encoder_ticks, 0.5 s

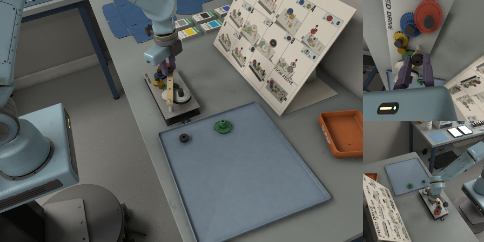R joints -9 29 -11 101 -9 59 41, 565 15 83, 1 0 -100, 88 48 1, 24. Torso joints 404. Base. Camera 396 -674 589, 16 67 -73, 92 -36 -12
1944,2381,1928,3195,1946,2715,2518,24,404,0,0,2048

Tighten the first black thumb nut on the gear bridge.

1834,2403,1746,3198,2057,2733,3108,16,404,0,0,2048
